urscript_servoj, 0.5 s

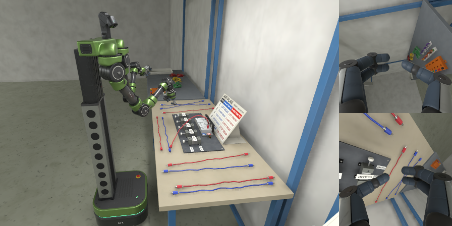R joints -44 27 95 -14 -105 -82, 490 220 178, -3 57 -82, -59 65 47, 23, tips 0 -21 129, 12 20 131, -12 20 130. L joints 75 12 133 17 -101 -34, 332 699 373, 79 61 -10, -23 14 -96, 23, tips 0 21 130, 12 -19 130, -12 -19 130. Torso joints 660. Base. Camera 295 -1428 804, 10 91 -40, 99 -11 0
servoj([-0.7647, 0.4776, 1.6513, -0.2481, -1.8381, -1.4315]) # right
rq_move(208) # right
set_thumb([0.000, -0.021, 0.129]) # right
set_index([0.012, 0.020, 0.131]) # right
set_middle([-0.012, 0.020, 0.130]) # right
servoj([1.3018, 0.2130, 2.3255, 0.3005, -1.7650, -0.5932]) # left
rq_move(209) # left
set_thumb([0.000, 0.021, 0.130]) # left
set_index([0.012, -0.019, 0.130]) # left
set_middle([-0.012, -0.019, 0.130]) # left
set_torso([0.660])
set_base([0.000, 0.000, 0.0000])

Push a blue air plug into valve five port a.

servoj([-0.8719, 0.4219, 1.6479, -0.3830, -1.7311, -1.7374]) # right
rq_move(207) # right
set_index([0.012, 0.020, 0.130]) # right
set_base([0.000, 0.000, -0.0005])
